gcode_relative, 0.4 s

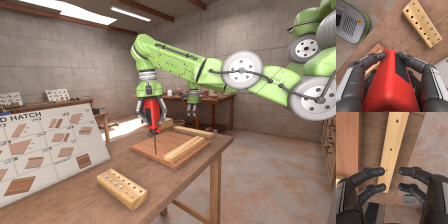R 599 -244 108, 0 0 -100, 0 -100 0, 24, tips 18 -20 130, 18 20 131, -18 20 131, -18 -20 131. L 596 243 213, -3 -3 -100, 85 52 -4, 18, tips 20 16 144, 18 -18 145, -18 -17 145, -18 18 145. Base. Camera 288 699 364, 46 -86 -21, -89 -46 -6

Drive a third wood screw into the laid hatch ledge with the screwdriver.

T1 G91 G1 X0.3 Y0.3 Z-0.1 A0.0 B0.0 C0.0 S24.1
T2 G91 G1 X22.2 Y86.3 Z2.1 A0.0 B0.0 C0.0 S3.6
